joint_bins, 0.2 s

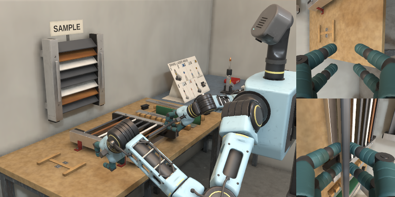R joints 52 35 -73 127 7 -96 76, 496 -87 146, 80 -6 -60, 60 1 80, 4, tips 19 -12 130, 19 8 130, -19 8 130, -19 -12 130. L joints -17 48 38 120 82 -76 -5, 458 386 190, 64 -40 -65, -71 -1 -70, 26, tips 19 21 131, 19 -21 131, -19 -21 131, -19 21 131. Torso joints 698. Base. Camera -210 1131 694, 54 -79 -29, -83 -56 1

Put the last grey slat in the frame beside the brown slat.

126 128 126 127 125 130 129 0 128 128 128 128 128 128 128 128 128 128 128 128 128 128 128 128 128 128 128 59 128 128 128 128 128 128 128 128 128 128 128 128 128 128 128 128
